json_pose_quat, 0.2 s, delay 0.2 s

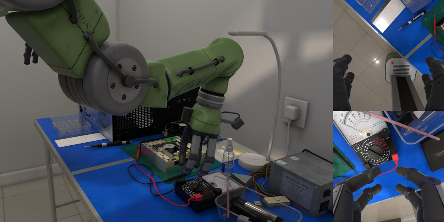R 339 -287 112, -9 19 -98, -92 -40 1, 26, tips 18 -21 147, 18 21 147, -18 21 146, -18 -21 147. L 499 191 312, 0 0 -100, 0 -100 0, 126, tips 18 74 147, 18 -74 147, -18 -74 147, -18 74 147. Camera -286 -393 428, 93 25 -28, 27 -96 2
{"right": {"position": [0.339, -0.287, 0.112], "rotation": [0.056, -0.832, 0.544, 0.092], "gripper": 0.026, "thumb": [0.018, -0.021, 0.147], "index": [0.018, 0.021, 0.147], "middle": [-0.018, 0.021, 0.146], "ring": [-0.018, -0.021, 0.147]}, "left": {"position": [0.499, 0.191, 0.312], "rotation": [0.001, -1.000, 0.000, 0.001], "gripper": 0.126, "thumb": [0.018, 0.074, 0.147], "index": [0.018, -0.074, 0.147], "middle": [-0.018, -0.074, 0.147], "ring": [-0.018, 0.074, 0.147]}}

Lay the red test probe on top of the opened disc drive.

{"right": {"gripper": 0.120, "thumb": [0.018, -0.070, 0.148], "index": [0.018, 0.071, 0.148], "middle": [-0.018, 0.071, 0.148], "ring": [-0.018, -0.071, 0.147]}, "left": {"position": [0.499, 0.190, 0.312], "rotation": [0.000, -1.000, 0.000, 0.001]}}
